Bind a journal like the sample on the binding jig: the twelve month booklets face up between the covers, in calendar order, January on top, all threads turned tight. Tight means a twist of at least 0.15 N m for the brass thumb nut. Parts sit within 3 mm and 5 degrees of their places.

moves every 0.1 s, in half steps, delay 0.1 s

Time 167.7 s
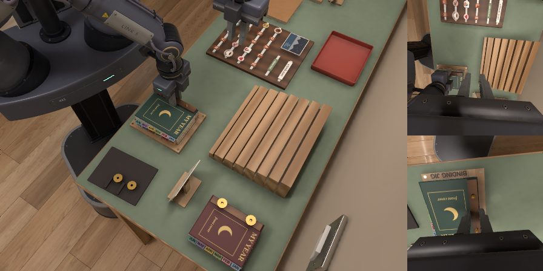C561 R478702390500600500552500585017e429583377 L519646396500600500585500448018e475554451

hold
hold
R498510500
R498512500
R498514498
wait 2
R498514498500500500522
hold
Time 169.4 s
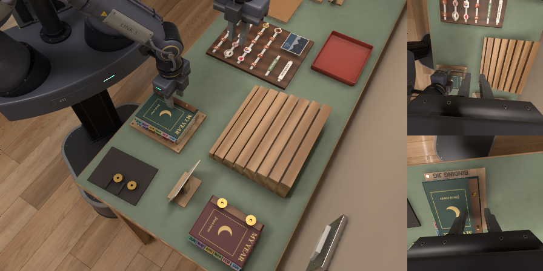C561 R478698389500600500552500586039e428582376 L520646396500600500586500448018e475554451

R446488421500494500500e466474439
R442500412500492500500e466482431
R439506410500492500500
R438508412500492500500
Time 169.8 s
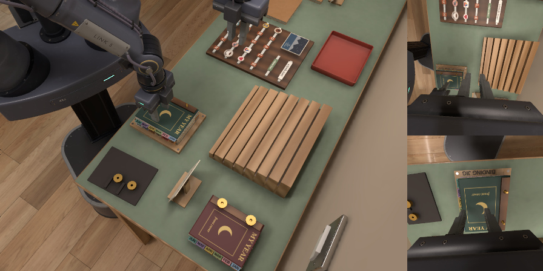C561 R468696373501600500548500588039e421576365 L519646396500600500586500448018e474554451

R440506412500492500500
R439506410498494500500
R440506412498494500500
R440508412500492502500
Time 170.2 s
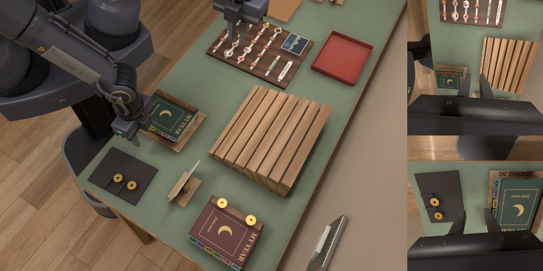C561 R456698355501600500543500590039e413574353 L519646396500600500586500448018e474554451

R439508410500492500500
R440510414500494500500
R451516428498494500500
R469530457
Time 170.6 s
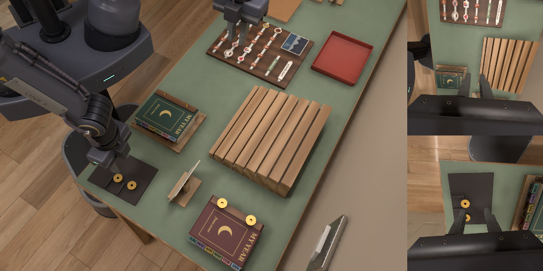C561 R444700336501600500539500592039e404574341 L519646396500600500586500448018e474554452

R486532482
R495518497
hold
hold
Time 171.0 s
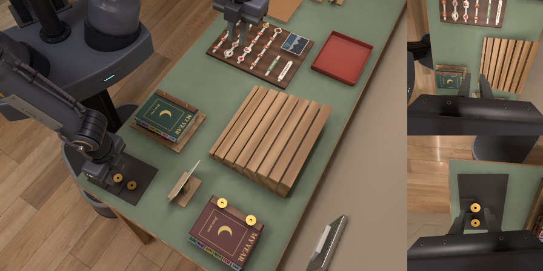C561 R441705332500600499537500593039e404577337 L519646396500600500586500448018e474554452

hold
R498518500
R498536500500496500500
R498544502
R500536500500496500461
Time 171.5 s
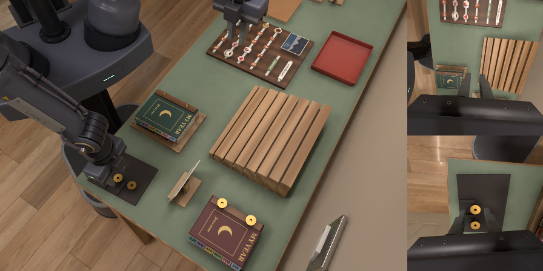C561 R441709333500600499536500593039e406580336 L519646396500600500586500448018e474554452

R498522502
R498506500
hold
hold
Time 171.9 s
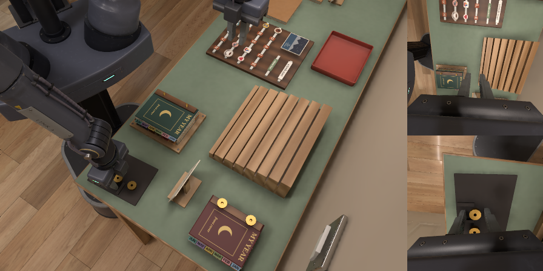C561 R441714333500600499535500594039e409583336 L519646396500600500586500448018e474554452

hold
R498494502
R498468502
R499440506500496500500
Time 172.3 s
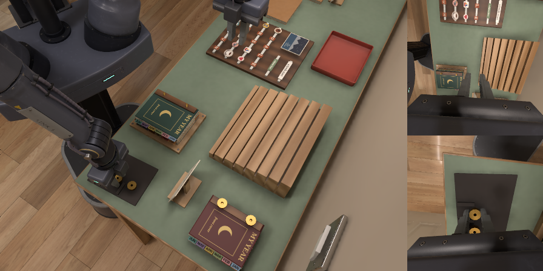C561 R441713333500600499535500594023e409583336 L519646396500600500586500448018e474554452

R509424527500476500500
R521430553500454500500
R534450579500442500500
R541474594500440500500
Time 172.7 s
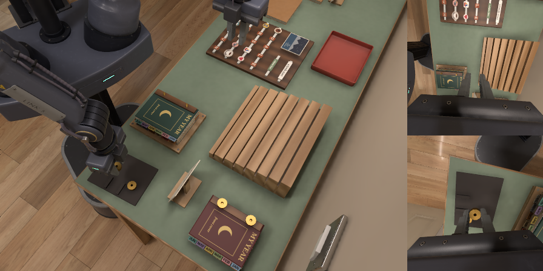C561 R444700338500600499519500598023e403574339 L519646396500600500586500448018e474554452

R544488599500442500500
R544492601500442500500
R544492599502442500500
R544490601502440500500
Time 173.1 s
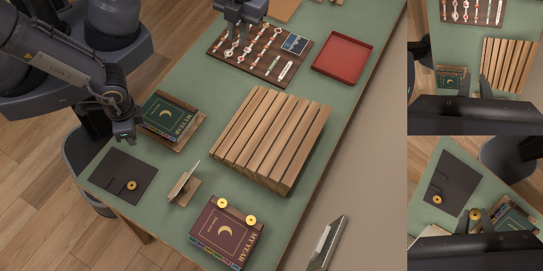C561 R453696358500600499476501597023e409574347 L519646396500600500586500448018e474554451

R544490599500440500500
R542490600500442500500
R544490599500442500500
R541492596500446500500
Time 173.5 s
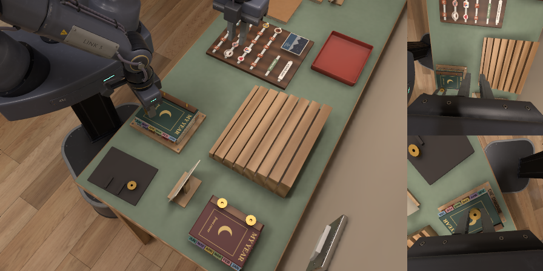C561 R462694379500600500438500578023e417577354 L519646396500600500586500448018e474554451

R531502575500464498500e536526528
R519510547e526522519
R508510521e514514509
R502504508e505504505
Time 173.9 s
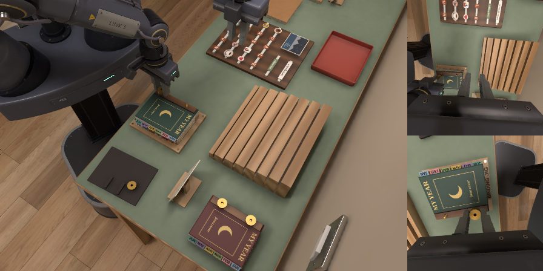C561 R469695395500600499419501559023e424582361 L519646396500600500586500448018e474554451

hold
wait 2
R498502500
R498506500
R498506502
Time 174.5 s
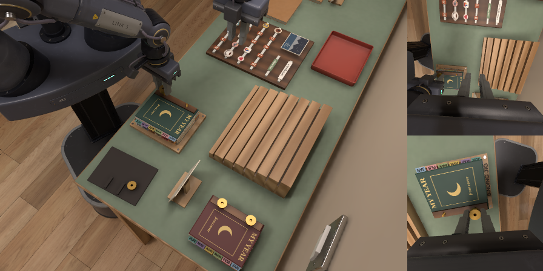C561 R470696396500600500420501559023e425582361 L519646396500600500586500448018e474554451

R498504500
R496506501
R496510501
R496510501
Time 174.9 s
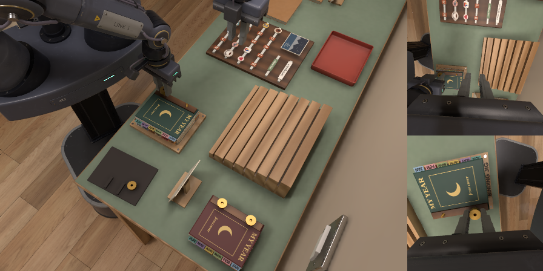C561 R470697396501600500420501559023e426583362 L519646396500600500586500448018e474554451

R498508500500506500500
R498504500500544500500
R498500500500586500500
R498500500500610498500
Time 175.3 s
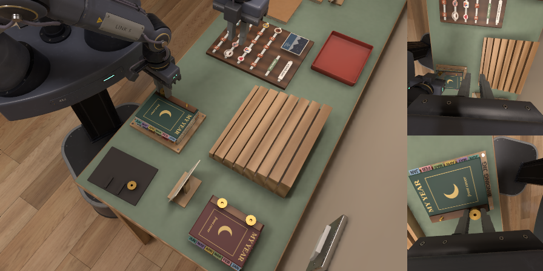C561 R470699396500600500427500568023e427584363 L519646396500600500586500448018e474554451

R498500500500612498500
R496500501502614500500
R496500501502610500500
R498500500502612500500
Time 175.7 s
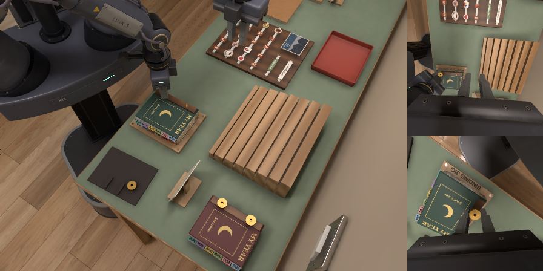C561 R470699396500600500497500600023e426580373 L519646396500600500586500448018e474554451

R498500502500612500500
R498500502500612500500
R498500502500612498500
R498500500502614498500
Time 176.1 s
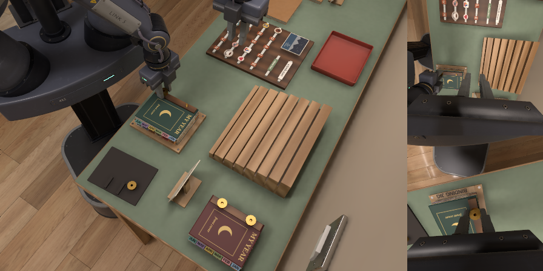C561 R470699396500600500570501572023e425577383 L519646396500600500586500448018e474554451

R498500500502612498500
R498500502502612498500
R498500502500610498500
R498500502500612498500
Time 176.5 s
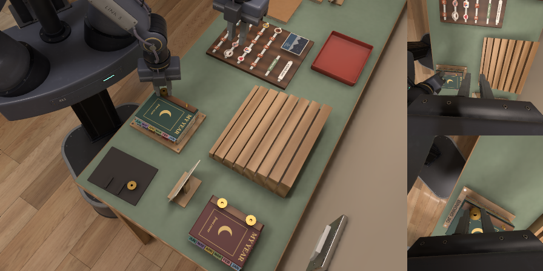C561 R470699396500600500600500498023e424577393 L519646396500600500586500448018e474554451

R498500500500606500500e498506539
R498500500502568500500
hold
R498500502500502498500
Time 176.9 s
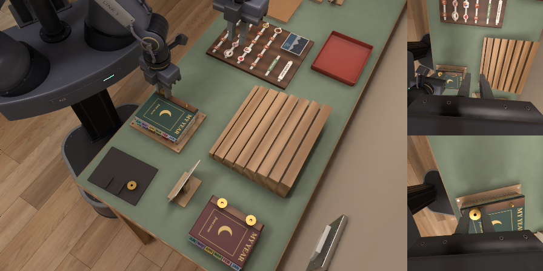C561 R470699396500600500576500435023e423577401 L519646396500600500586500448018e474554451

hold
hold
R500500500502500500510
hold
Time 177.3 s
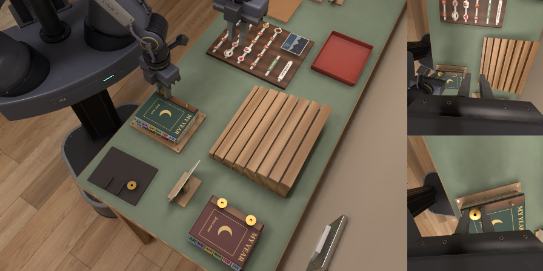C561 R470699396500600499575499434023e423577401 L519646396500600500586500448018e474554451

hold
R498500502
hold
hold
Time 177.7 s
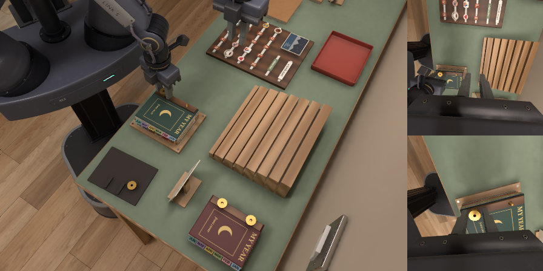C561 R470699396500600500575500434033e423578401 L519646396500600500586500448018e474554451

R496498501500492500500
R498498498500454500500
R498498498498412500500
R498498498498390498500
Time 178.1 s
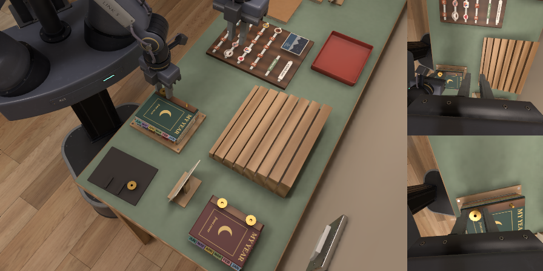C561 R470699396500600500583500444033e423577399 L519646396500600500586500448018e474554451

R498498500500388500500
R498500500500388500500
R498498500500386500500
R496498501500386500500
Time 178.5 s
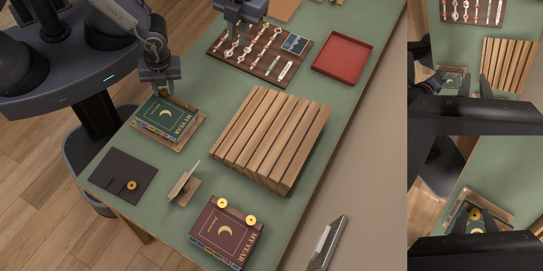C561 R470699396500600500598500520033e424577390 L519646396500600500586500448018e474554451

R498498500500386500500
R498500500500386500500
R498498500498386500500
R496498501498388500500
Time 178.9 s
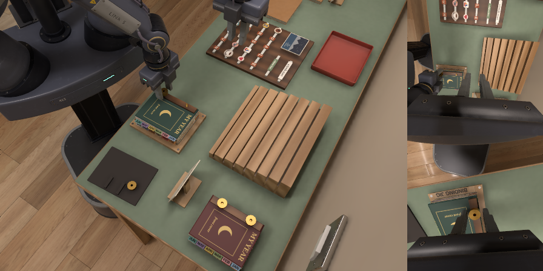C561 R470699396501600500551500586033e425578379 L519646396500600500586500448018e474554451

R496498501500388500500
R496500501500386500500
R498500500500386500500e506522448
R498500500498386500500
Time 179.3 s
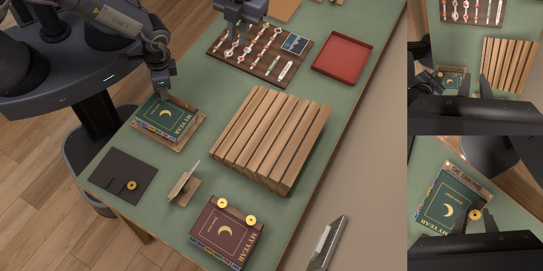C561 R470699396501600500472500596033e426580370 L519646396500600500586500448018e474554451

R498498500498386500500
R498498500500386500500
R498498500500388500500
R498500500500388500500
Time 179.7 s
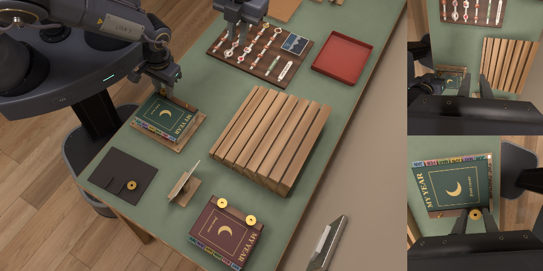C561 R470699396500600500410500544033e427585360 L519646396500600500586500448018e474554451

R496500501500384500500
R498498500500386500500
R496498501498386500500
R498498500498386500500
